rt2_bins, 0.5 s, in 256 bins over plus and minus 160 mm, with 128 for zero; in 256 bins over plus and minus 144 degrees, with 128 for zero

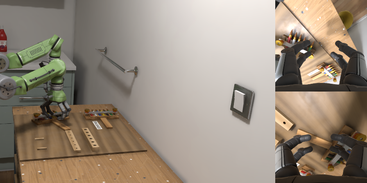R 494 78 56, -1 0 -100, -75 67 1, 46, tips 18 -31 131, 18 31 131, -18 31 131, -18 -31 131. L 516 304 138, 0 1 -100, 64 77 0, 67, tips 18 46 147, 18 -37 147, -18 -37 147, -18 37 147. Base. Camera 222 -1593 701, 37 89 -27, 93 -36 9

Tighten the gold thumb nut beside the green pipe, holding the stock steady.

0 160 101 122 128 128 180 162 128 128 128 128 128 128 128 128 128 128 128 128 156 87 108 128 128 168 191 128 115 126 128 144 124 128 144 124 128 112 124 128 128 128
